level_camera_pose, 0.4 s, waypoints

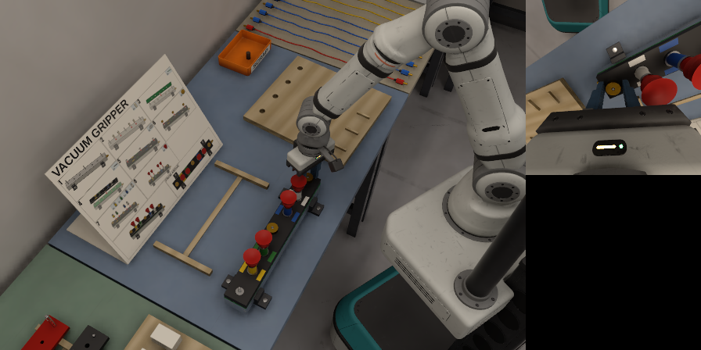R 111 1098 788, 0 100 0, -77 0 -63, 32. Base. Camera 1177, 0 81 59, 100 0 0
R528775447500600500423500437032 B500500500

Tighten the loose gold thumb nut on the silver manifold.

R528774447500600500423500437021 B501500500
